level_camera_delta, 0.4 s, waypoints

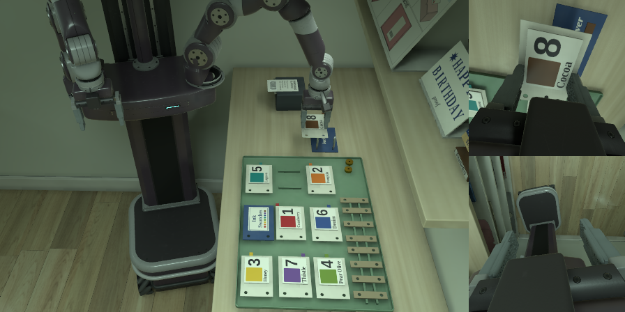R -383 813 1008, 0 100 0, -98 0 -17, 94. L 241 1025 1238, -2 100 -1, 100 2 -5, 65. Base. Camera 1122, -2 69 73, 100 3 0

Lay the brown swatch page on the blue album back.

R500500500500500500500 L512501524501500500497 B500500500
